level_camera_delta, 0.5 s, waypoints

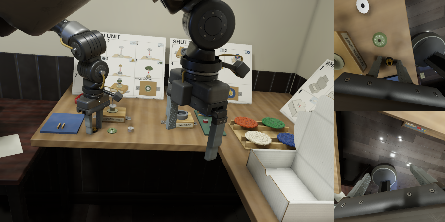R 67 245 429, 0 100 0, 56 0 -83, 110. L -208 448 790, 0 100 0, -43 0 -90, 40. Camera 462, 4 41 91, 100 -10 0

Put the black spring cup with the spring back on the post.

R500500500500500500500 L500500500500501500480
